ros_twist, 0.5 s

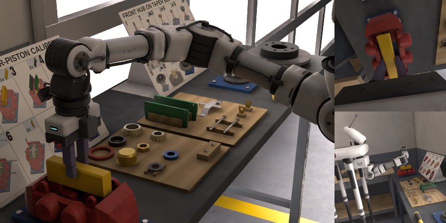R 643 378 1011, 0 0 -100, 11 -99 0, 27. Base. Camera -45 1046 1536, 53 -75 -40, -82 -58 0

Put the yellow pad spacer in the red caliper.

twist: {linear: {x: 0.002, y: -0.001, z: -0.100}, angular: {x: 0.01, y: 0.00, z: 0.00}}
gripper: {position: 0.000}
cmd_vel: {linear: {x: 0.000, y: 0.000}, angular: {z: 0.000}}
